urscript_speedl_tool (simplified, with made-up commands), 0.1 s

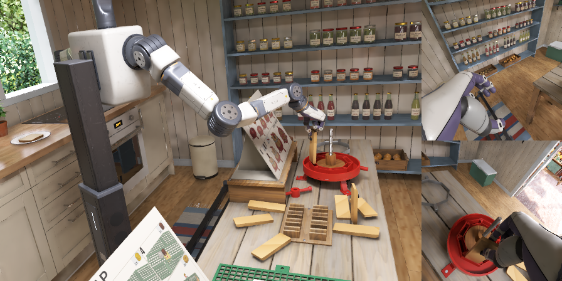R 367 517 1414, -1 98 17, 100 0 7, 1, tips 15 34 124, 16 57 126, 7 44 68, -10 41 60, -21 41 54. L -280 323 1979, 47 86 -18, -55 12 -83, 53, tips 15 -13 124, 24 -81 126, 7 -81 125, -10 -40 66, -21 -39 60. Base. Camera 744, -4 34 94, 99 11 0

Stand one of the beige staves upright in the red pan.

right: speedl(in_tool([0.000, 0.000, 0.000, 0.00, 0.00, 0.00]), a=5)
right: rq_move(255)
right: set_thumb([0.011, 0.027, -0.006])
right: set_index([0.008, -0.020, -0.008])
right: set_middle([0.000, 0.001, -0.009])
right: set_ring([0.001, 0.004, -0.009])
right: set_little([0.000, 0.000, 0.000])
left: speedl(in_tool([0.000, 0.000, 0.000, 0.00, 0.00, 0.00]), a=5)
left: rq_move(114)
left: set_thumb([0.000, 0.000, 0.000])
left: set_index([0.000, 0.000, 0.000])
left: set_middle([0.000, 0.000, 0.000])
left: set_ring([0.000, 0.000, 0.000])
left: set_little([0.000, 0.000, 0.000])
set_base([0.000, 0.000, 0.00])
